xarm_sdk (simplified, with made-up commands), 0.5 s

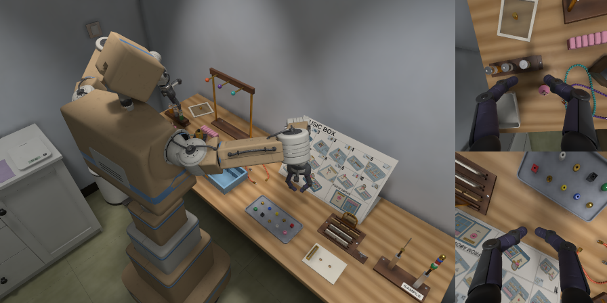R 360 -501 110, -3 -13 -99, -29 95 -12, 12, tips 0 -15 146, 0 14 146. L 481 303 153, 32 1 -95, -27 -96 -10, 44, tips 0 30 146, 0 -30 146. Base. Camera -420 -763 1069, 57 46 -69, 60 -80 -4
right.set_servo_cartesian([359.9, -501.2, 109.8, -173.4, -3.7, -163.5])
right.set_gripper_position(83)
right.move_thumb(0.0, -14.8, 145.7)
right.move_index(0.0, 14.1, 146.3)
left.set_servo_cartesian([480.6, 302.6, 152.5, -173.7, -17.6, -17.9])
left.set_gripper_position(294)
left.move_thumb(0.0, 30.0, 145.7)
left.move_index(0.0, -30.3, 146.4)
base.move(0.0, 0.0, 0.0)

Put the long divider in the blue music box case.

right.set_servo_cartesian([363.5, -601.1, 109.4, -176.1, -10.2, -123.4])
right.set_gripper_position(84)
right.move_thumb(0.0, -14.9, 145.7)
right.move_index(0.0, 14.2, 146.3)
left.set_servo_cartesian([480.5, 302.4, 152.7, -173.7, -17.6, -17.9])
left.set_gripper_position(293)
left.move_thumb(0.0, 30.1, 145.7)
left.move_index(0.0, -30.0, 146.3)
base.move(0.0, -0.1, 0.0)
